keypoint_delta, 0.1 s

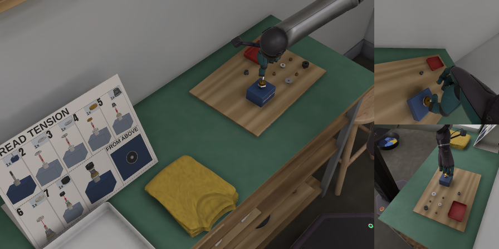R 234 1067 1143, -1 100 0, 16 0 99, 16, tips 17 25 107, 17 69 108, 6 43 74, -10 41 66, -21 39 60. Base. Camera 1186, 0 76 65, 100 0 0

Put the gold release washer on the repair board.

R507502479500499499500499499i500500500m500500500r500500499l500500500 B500500500
